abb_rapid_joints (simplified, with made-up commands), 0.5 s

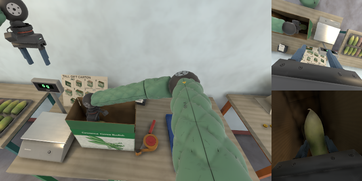R joints 76 35 -107 95 83 -68 -9, 733 -117 190, -13 4 -99, -93 33 13, 53. L joints 92 27 -81 87 93 -103 40, 851 56 618, -7 3 -100, 34 94 0, 70. Torso joints 921. Base. Camera 235 -224 915, 70 -23 -68, -29 -96 2
T_ROB_R: MoveAbsJ [76.3,34.7,-106.8,94.7,83.1,-67.8,-8.7], v10, fine, tool0;
T_ROB_R: g_MoveTo 52.7;
T_ROB_L: MoveAbsJ [91.5,27.3,-81.0,87.0,92.9,-102.6,40.4], v10, fine, tool0;
T_ROB_L: g_MoveTo 70.3;
Set_torso [921.3];
Set_base [0.0,0.0,0.0];

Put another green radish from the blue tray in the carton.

T_ROB_R: MoveAbsJ [67.3,27.4,-107.1,81.2,87.4,-63.9,-16.0], v300, fine, tool0;
T_ROB_R: g_MoveTo 49.6;
T_ROB_L: MoveAbsJ [91.6,27.4,-80.9,87.0,93.0,-102.7,40.5], v10, fine, tool0;
Set_torso [919.9];
